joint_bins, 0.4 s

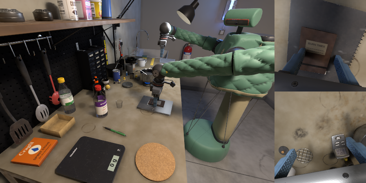R joints 103 20 -84 107 104 -96 89, 633 111 218, 0 0 -100, 0 100 0, 110. L joints -16 109 3 114 101 -70 20, 606 590 31, 0 0 -100, 10 100 0, 64. Torso joints 601. Camera 564 1293 506, 20 -84 -50, -97 -25 2

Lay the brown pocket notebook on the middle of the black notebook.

128 128 128 128 128 128 128 255 126 128 129 127 128 129 127 190 128
